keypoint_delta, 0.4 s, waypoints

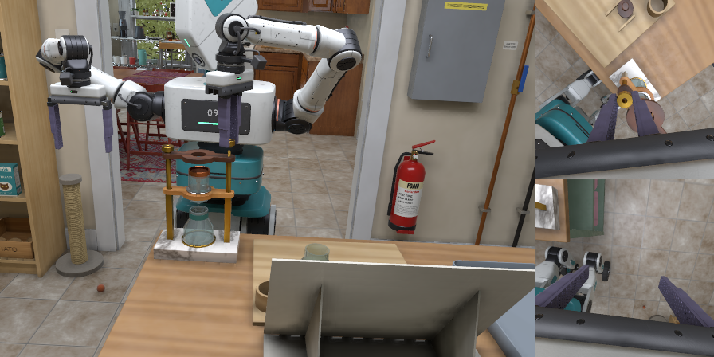R -485 376 1171, 0 100 0, -100 0 6, 128. L -78 301 1039, 0 100 1, -51 1 -86, 26. Base. Camera 608, 2 36 93, 100 -5 0

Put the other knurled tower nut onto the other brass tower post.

R500500500 L500516501506500509495500491 B500500500
